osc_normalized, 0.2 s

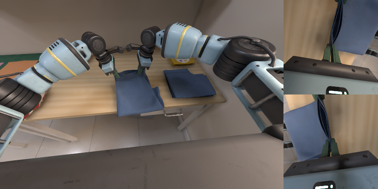R 629 -35 917, 8 27 -96, 99 9 10, 6. L 614 95 913, 11 -24 -96, -99 -9 -10, 5. Base. Head -6 54. Camera 186 -7 1302, 58 -6 -81, -10 -100 0

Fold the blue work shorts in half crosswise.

[-0.044, -0.002, -0.028, 0.000, 0.000, 0.000, 0.88, -0.044, -0.002, -0.027, 0.000, 0.000, 0.000, 1.00, 0.000, 0.000, 0.000, 0.000, 0.000]
